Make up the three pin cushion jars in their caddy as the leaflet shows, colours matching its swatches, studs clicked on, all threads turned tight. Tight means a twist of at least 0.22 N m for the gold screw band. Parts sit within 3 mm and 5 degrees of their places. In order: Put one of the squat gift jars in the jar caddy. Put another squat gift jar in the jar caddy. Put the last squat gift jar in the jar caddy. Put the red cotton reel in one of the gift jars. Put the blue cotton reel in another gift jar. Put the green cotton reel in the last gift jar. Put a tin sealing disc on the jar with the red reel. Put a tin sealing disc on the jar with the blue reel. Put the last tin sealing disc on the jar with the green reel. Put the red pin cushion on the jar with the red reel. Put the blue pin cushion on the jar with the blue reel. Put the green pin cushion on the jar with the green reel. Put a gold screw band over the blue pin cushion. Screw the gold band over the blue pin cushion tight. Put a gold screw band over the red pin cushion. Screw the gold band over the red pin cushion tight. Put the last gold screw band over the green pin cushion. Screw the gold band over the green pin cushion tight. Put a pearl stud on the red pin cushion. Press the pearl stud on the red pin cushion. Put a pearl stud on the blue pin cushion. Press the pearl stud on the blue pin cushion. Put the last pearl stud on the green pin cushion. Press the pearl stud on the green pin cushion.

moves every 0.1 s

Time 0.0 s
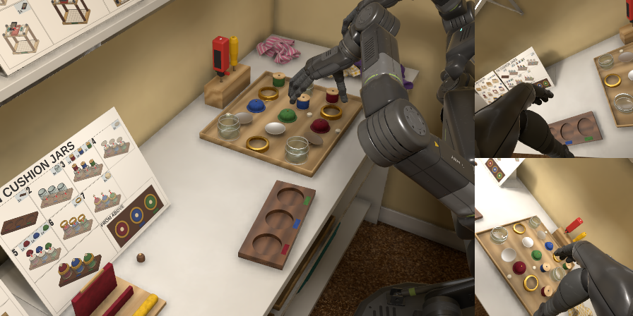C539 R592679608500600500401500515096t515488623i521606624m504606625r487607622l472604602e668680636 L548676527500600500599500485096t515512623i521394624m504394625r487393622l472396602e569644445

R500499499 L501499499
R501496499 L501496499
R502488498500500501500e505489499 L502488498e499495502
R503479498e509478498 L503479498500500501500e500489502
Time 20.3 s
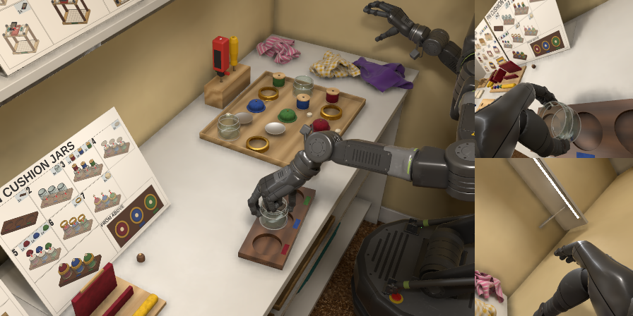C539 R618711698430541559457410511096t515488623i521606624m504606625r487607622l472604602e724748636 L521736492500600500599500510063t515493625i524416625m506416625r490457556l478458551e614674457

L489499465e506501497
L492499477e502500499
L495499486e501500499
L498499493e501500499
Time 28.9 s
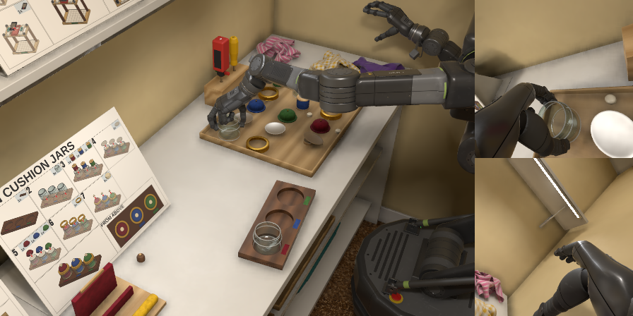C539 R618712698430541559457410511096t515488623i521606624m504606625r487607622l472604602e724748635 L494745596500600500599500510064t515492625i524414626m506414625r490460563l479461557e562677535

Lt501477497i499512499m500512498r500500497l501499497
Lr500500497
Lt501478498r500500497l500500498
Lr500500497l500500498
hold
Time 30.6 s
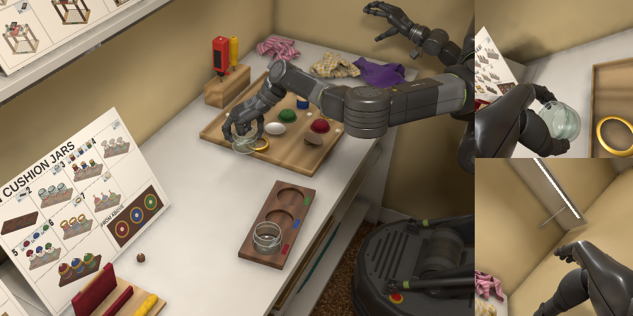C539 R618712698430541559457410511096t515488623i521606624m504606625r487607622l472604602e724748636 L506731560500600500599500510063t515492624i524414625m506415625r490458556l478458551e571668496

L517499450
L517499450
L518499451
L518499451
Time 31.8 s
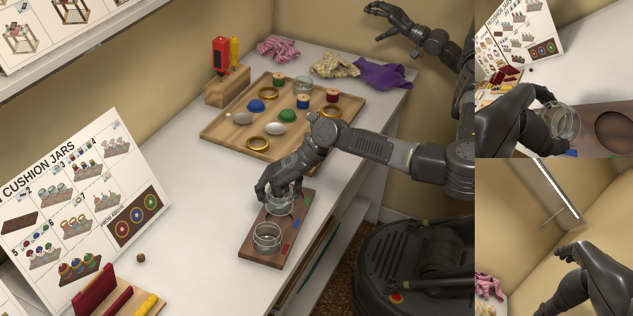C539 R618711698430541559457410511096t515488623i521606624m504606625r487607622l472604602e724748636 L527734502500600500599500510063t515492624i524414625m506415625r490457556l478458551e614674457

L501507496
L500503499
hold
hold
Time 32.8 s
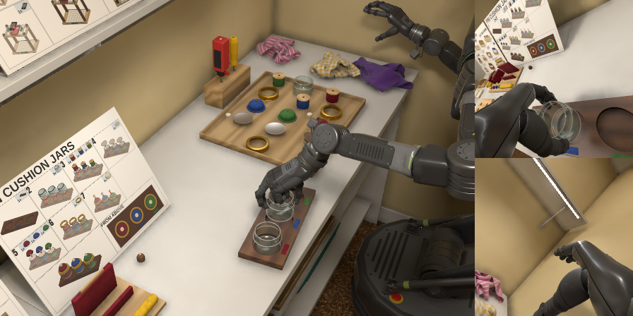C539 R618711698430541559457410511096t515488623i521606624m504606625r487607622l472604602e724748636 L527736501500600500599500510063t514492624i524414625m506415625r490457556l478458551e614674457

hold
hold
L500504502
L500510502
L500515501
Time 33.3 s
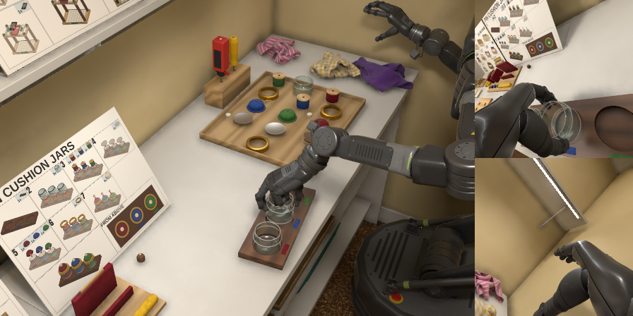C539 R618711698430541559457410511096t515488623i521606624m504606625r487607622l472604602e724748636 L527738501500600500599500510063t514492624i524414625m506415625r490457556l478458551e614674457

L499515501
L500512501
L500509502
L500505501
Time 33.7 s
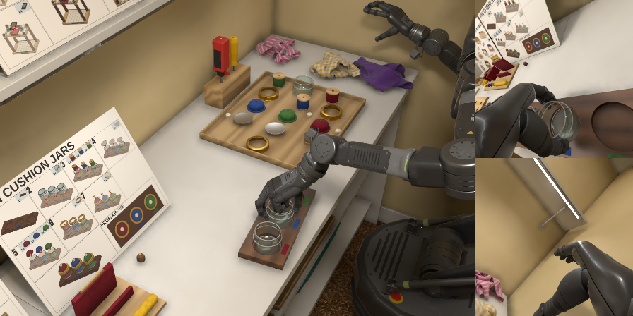C539 R618711698430541559457410511096t515488623i521606624m504606625r487607622l472604602e724748636 L527744501500600500599500510063t514492624i524414625m506415625r490457556l478458551e612674458

L499503501
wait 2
Lt502478498
hold
L500500501t502483499i499509500m500508499
Lt500494500i500503500m500503500
Lt500501500i500499500m500499500
Lt500501500i500499500m500499500
Lt500502500i500498500m500498500
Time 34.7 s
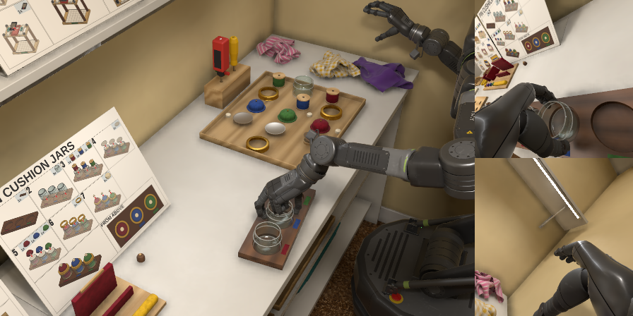C539 R618711698430541559457410511096t515488623i521606624m504606625r487607622l472604602e724748636 L527745501500600500599500510068t514495624i524412625m506412625r490457556l478458551e612674458

Lt500502500i500498500m500498500
Lt500505500i500495500m500495500r500501501l500501501
Lt500506500i500493500m500493500r500501502l500500503
Lr500500505l501502505
Lr500501504l500501503
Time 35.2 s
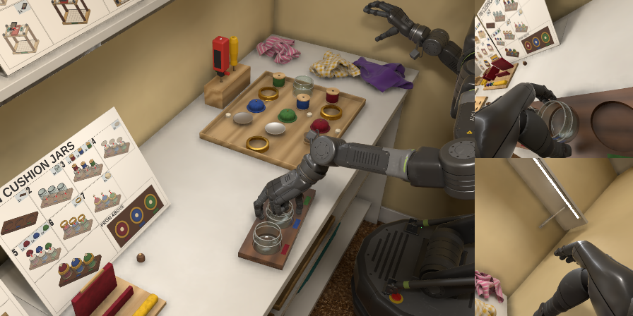C539 R618711698430541559457410511096t515488623i521606624m504606625r487607622l472604602e724748636 L527745501500600500599500510080t514501624i524405625m506406625r490458558l478459554e612674458

L499497502r500501506l501502504
L500489502r500501505l501501504
L500479505t501502500i499498500m500498500r500501504l501501503
L502470516500503500500r500500502l500500502
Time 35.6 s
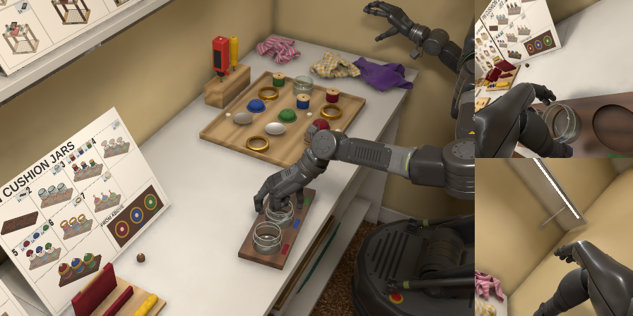C539 R618711698430541559457410511096t515488623i521606624m504606625r487607622l472604602e724748636 L527741501500600500599500510083t515502624i524404625m506405625r490460565l479461559e613674458

L505467530500507500500i500499500r500500501
L508476543500511500500
L509489551499515500500
L510497554499516500500
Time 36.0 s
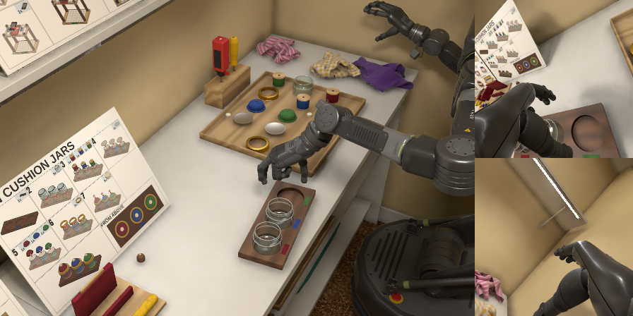C539 R618711698430541559457410511096t515488623i521606624m504606625r487607622l472604602e724748636 L530732517500600500600500496085t515503624i524403625m506403625r490460566l478461560e609673459

L510499554500517500500
L510499554501517499500
L510499554500517499500e473495517
Re500499500 L510498555500517500500e471493520
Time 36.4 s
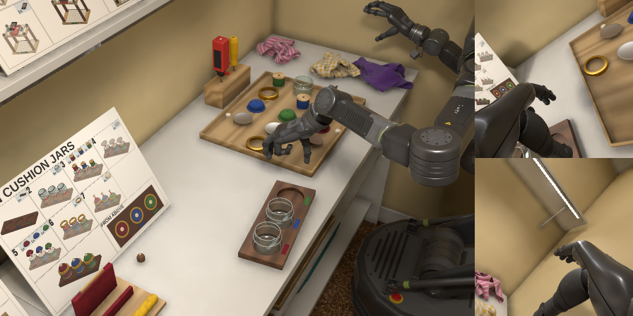C539 R618711698430541559457410511096t515488623i521606624m504606625r487607622l472604602e724747635 L535731542500600499595500469085t515503624i524403625m506403625r490460566l478461560e598672466

L510498554500517500500e471493522
L510499554500517500500e470493525
L510499555501516500500e470493529
L510499555500516500500
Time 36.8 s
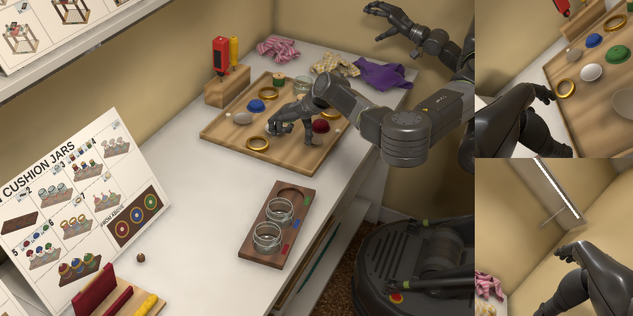C539 R618711698430541559457410511096t515488623i521606624m504606625r487607622l472604602e724748636 L538731562500600500586500449085t515503624i524403625m506403625r490460566l478461560e586669476

L511499554500517500500
L511499555500517500500
L510499554501516500500
L510498555501514500500
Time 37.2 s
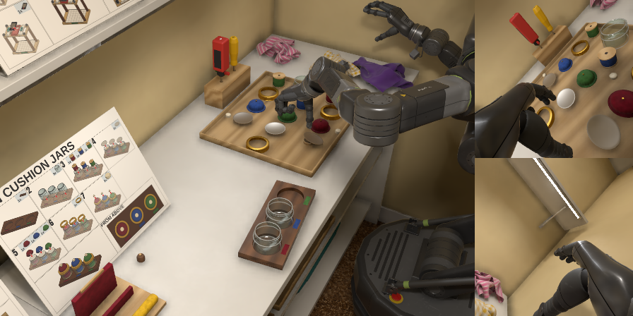C539 R618712698430541559457410511096t515488623i521606624m504606625r487607622l472604602e724748636 L543731587500600500570500428085t515503624i524403625m506403625r490460566l478461560e574667491

L510498553500511500500e478496544
L511499554500506500500e480495547
L511499554e483496549
L511498554
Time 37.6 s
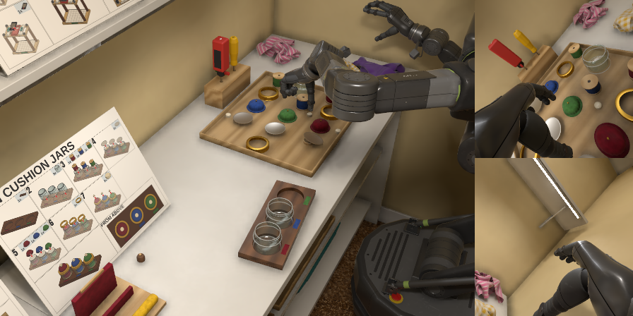C539 R618711698430541559457410511096t515488623i521606624m504606625r487607622l472604602e724747635 L547730609500600499564500423085t515503624i524403625m506403625r490460566l478461560e565666510

L511499553
L510498554
L510499553
L511499553
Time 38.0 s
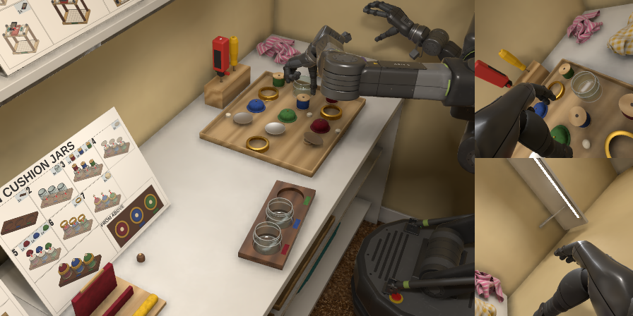C539 R618712698430541559457410511096t515488623i521606624m504606625r487607622l472604602e724747635 L552730632500600499564499423085t515503624i524403625m506403625r490460566l478461560e562666533

L510498552
L510498549
L509499543
L506499531
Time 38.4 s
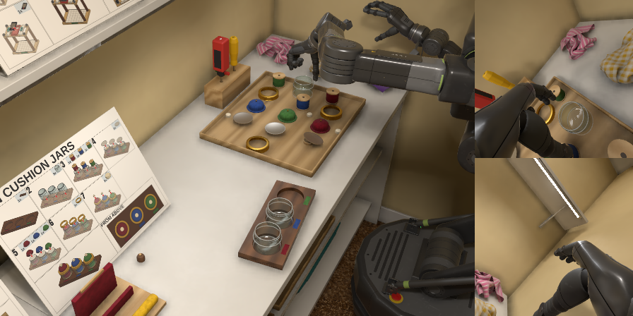C539 R618712698430541559457410511096t515488623i521606624m504606625r487607622l472604602e724747635 L555730652500600499564499423085t515503624i524403625m506403625r490460566l478461560e564668553

L504498520
L502498509
hold
hold
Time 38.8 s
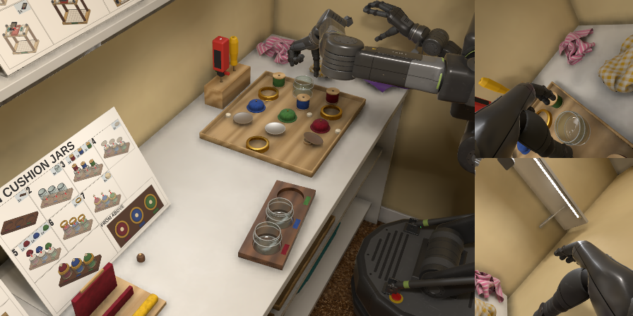C539 R618712698430541559457410511096t515488623i521606624m504606625r487607622l472604602e724747635 L556730655500600499564500423085t515503624i524403625m506403625r490460566l478461560e566668558

hold
hold
hold
L500499497
hold
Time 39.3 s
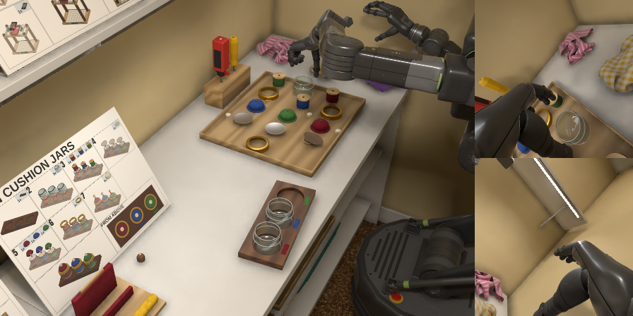C539 R618712698430541559457410511096t515488623i521606624m504606625r487607622l472604602e724747635 L556730655500600500564500424085t515503624i524403625m506403625r490460566l478461560e566668558

hold
hold
L500508499
L500518499
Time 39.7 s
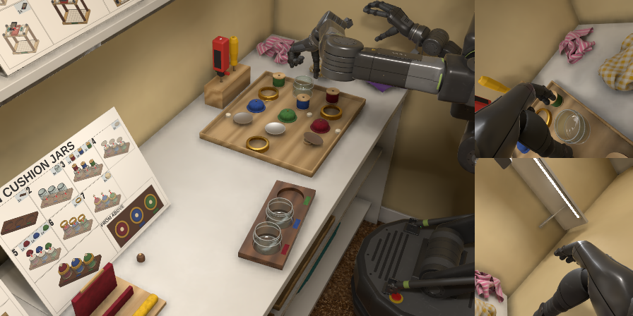C539 R618712698430541559457410511096t515488623i521606624m504606625r487607622l472604602e724747635 L556732655500600500564500423085t515503624i524403625m506403625r490460566l478461560e565669558

L500526499
L500527499
L500525499
L500519499
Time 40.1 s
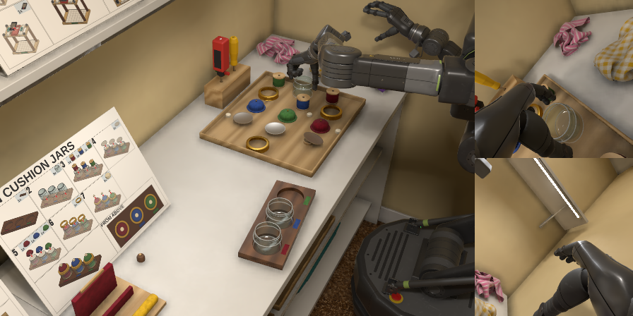C539 R618712698430541559457410511096t515488623i521606624m504606625r487607622l472604602e724747635 L556742655500600499564500423085t515503624i524403625m506403625r490460566l478461560e566675559

L500512499
L500507499
hold
hold
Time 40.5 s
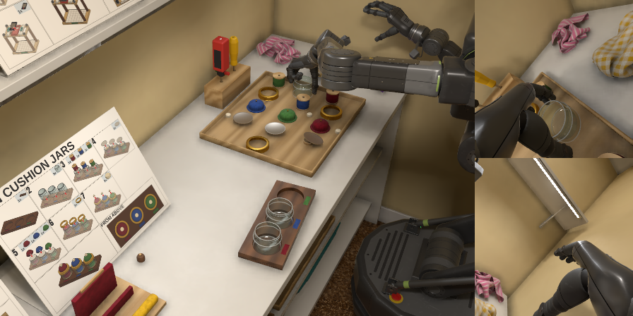C539 R618712698430541559457410511096t515488623i521606624m504606625r487607622l472604602e724747635 L556746655500600500564500423085t515503624i524403625m506403625r490460566l478461560e566677559

Lt500497500i500503500m500503500
Lt500491500i500509500m500508500
Lt500488500i500513500m500512500
Lt500488500i500512500m500512500
Lt500499500i500501500m500501500
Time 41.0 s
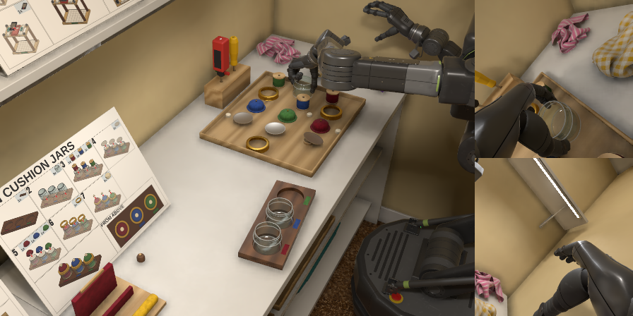C539 R618712698430541559457410511096t515488623i521606624m504606625r487607622l472604602e724747635 L556746655500600500564500423065t515494624i524414625m506414625r490460566l478461560e566677559

Lt500491500i499503500m500501499r500500499l501500499
Lt500482499i499507500m500505499r500500497l501500497
Lt501478499i499510500m500509499
Lr500500497l501500497
Lt502478497i499513499m500512498r500500497l501500497
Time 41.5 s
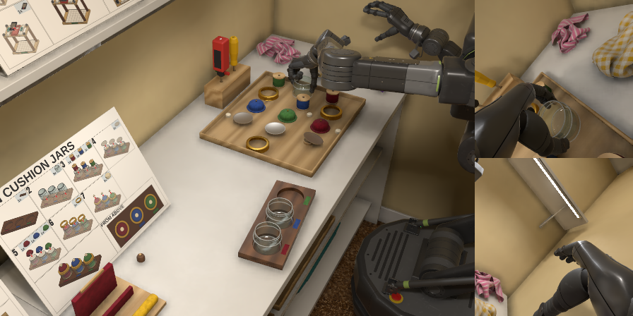C539 R618712698430541559457410511096t515488623i521606624m504606625r487607622l472604602e724747635 L556746655500600500564500423063t515492625i524414625m506413625r490460563l479461557e566677559

hold
Lr500500497l500500498
Ll500500498
L500498499t501477498m500511499r500499497
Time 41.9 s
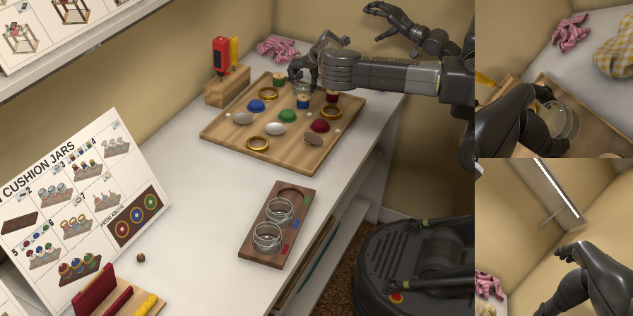C539 R618712698430541559457410511096t515488623i521606624m504606625r487607622l472604602e724747635 L556746655500600500564500423063t515492624i524415625m506414625r490460559l479461554e566677559

L500491499
L500481498l500499499
L499469493
L498463485r499499499l500499499
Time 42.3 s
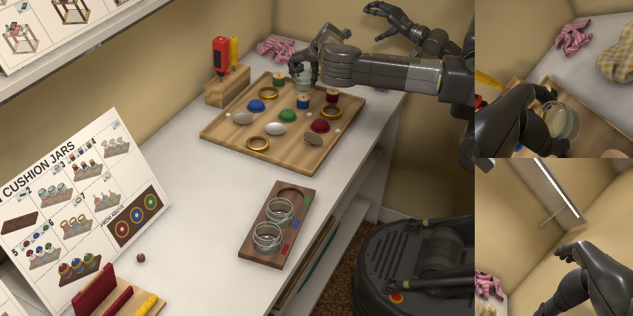C539 R618712698430541559457410511096t515488623i521606624m504606625r487607622l472604602e724747635 L556737653500600500564500424063t515492624i524415625m506414625r490459557l479460552e565673557

L495468470
L493480455
L491491447r500499499l500499499e493489450
L491497446
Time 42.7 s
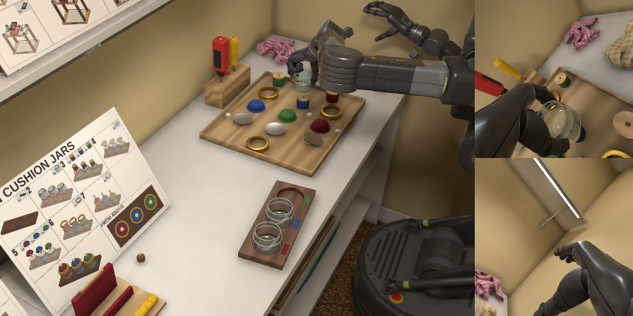C539 R618712698430541559457410511096t515488623i521606624m504606625r487607622l472604602e724747635 L553730635499600500564500424063t515492624i524415625m506414625r490458556l478459551e562667541

L491500446
L491500446
L491499445
L492499445
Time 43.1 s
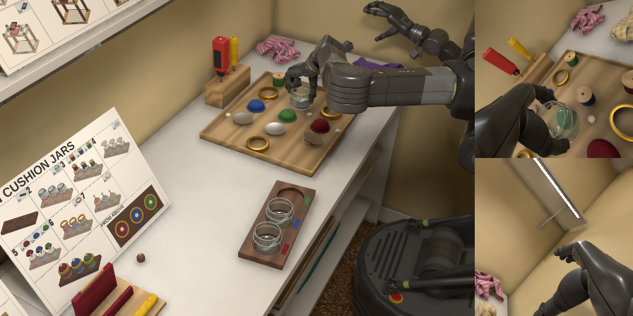C539 R618712698430541559457410511096t515488623i521606624m504606625r487607622l472604602e724747636 L550730615499600500564500424063t515492624i524415625m506414625r490458556l478459551e563666518

L492499446500497499500
L491500446500494499500
L491500447500492500500
L491499448499492500500e522500456
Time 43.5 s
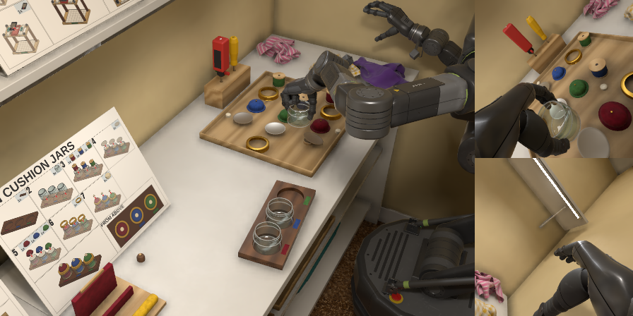C539 R618712698430541559457410511096t515488623i521606624m504606625r487607622l472604602e724747636 L546730590500600501571501429063t515492624i524415625m506414625r490458556l478459551e571667497

L491499447499492500500e525500458
L491499446499492500500e529501457
L491499447500493500500
L491499447500492500500
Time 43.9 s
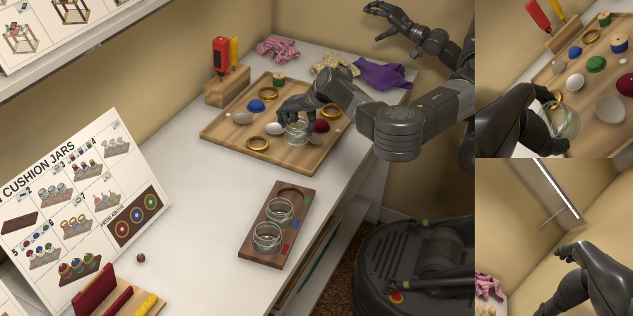C539 R618711698430541559457410511096t515488623i521606624m504606625r487607622l472604602e724748636 L542730567499600501578501438063t515492624i524415625m506414625r490458556l478459551e583668479

L491500447499492499500
L491499448499492499500
L491499448500492500500
L491500448500492500500
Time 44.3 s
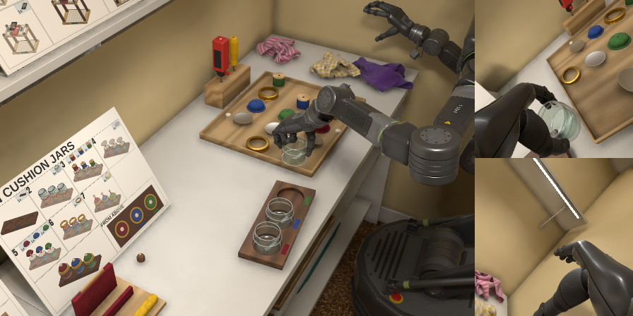C539 R618711698430541559457410511096t515488623i521606624m504606625r487607622l472604602e724748636 L539730547500600501584500446063t515492624i524415625m506414625r490458556l478459551e598672466

L491500447499492500500
L491501450499493500500
L493506459500495500500
L494511470500496500500
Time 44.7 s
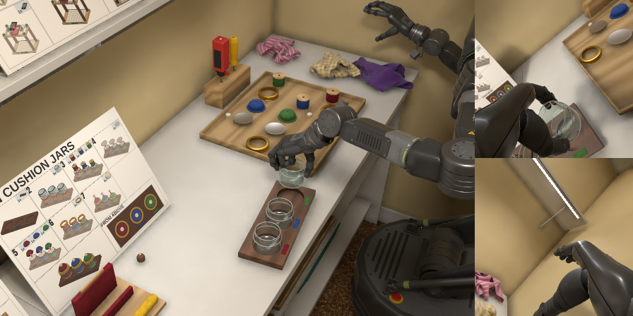C539 R618711698430541559457410511096t515488623i521606624m504606625r487607622l472604602e724748636 L536732525500600501589501455063t515492624i524415625m506414625r490458556l478459551e611674458

L496513484
L498511494
L500506500
L500501501
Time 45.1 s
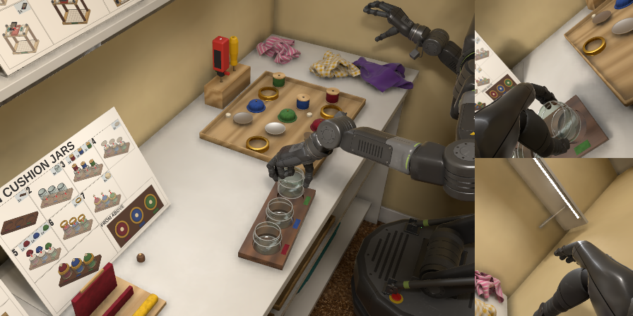C539 R618711698430541559457410511096t515488623i521606624m504606625r487607622l472604602e724748636 L535736522500600501590500456063t515492624i524415625m506414625r490458556l478459551e613674458

hold
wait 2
L499499502
L499499504
hold
